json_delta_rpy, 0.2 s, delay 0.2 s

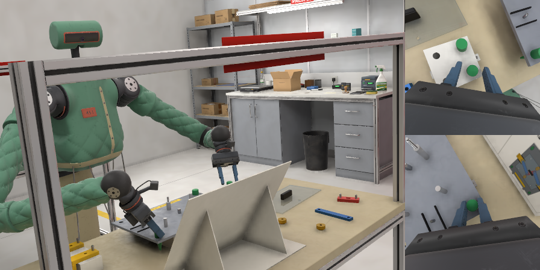R 775 -339 75, 25 48 -84, 88 -47 0, 24. L 685 210 73, 40 -38 -83, -69 -73 0, 48. Base. Camera 1703 -1301 616, -59 78 -18, 80 59 -8

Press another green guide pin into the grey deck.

{"right": {"grip": 0.00}}
